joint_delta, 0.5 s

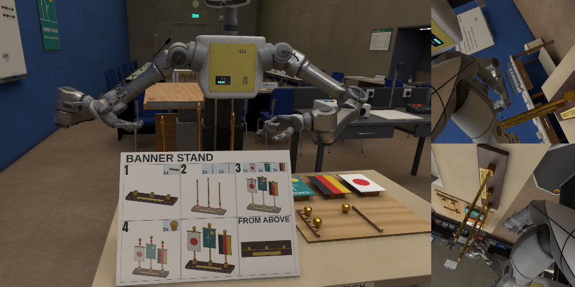R joints -10 53 20 88 -53 100 -76, 406 -426 294, 23 91 33, -10 36 -93, 104, tips 9 -10 133, 25 112 135, 7 113 135, -11 113 131. L joints 29 58 -55 107 -38 51 5, 451 69 197, 40 -87 -29, 90 43 -5, 48, tips 11 -7 134, 16 -94 135, 7 -47 80, -11 -43 71. Torso joints 788. Base. Camera 1481 -293 509, -94 15 -31, 15 99 2

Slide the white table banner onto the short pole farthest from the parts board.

R502500498498500500500500 L235613637585554338429473t503482501i500518500m500500500r500500500 B500500500
